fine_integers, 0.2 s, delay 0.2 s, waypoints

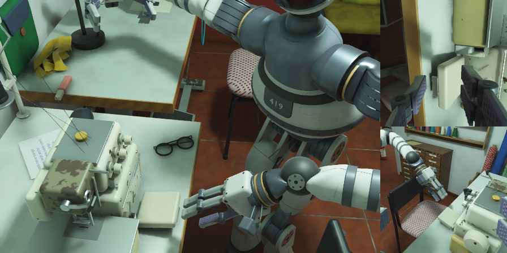R 347 -258 339, 26 92 -30, 96 -25 9, 120. L 443 104 81, 51 -57 -65, 43 -48 76, 42. Camera 770 451 755, -49 -56 -67, -76 65 1
34715,-25833,33909,-16203,-13417,-12757,11997,44324,10368,8080,21524,8154,3811,4243

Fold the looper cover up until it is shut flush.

34717,-25829,33904,-16203,-13418,-12756,12000,44647,9837,7471,21527,8150,3815,4243
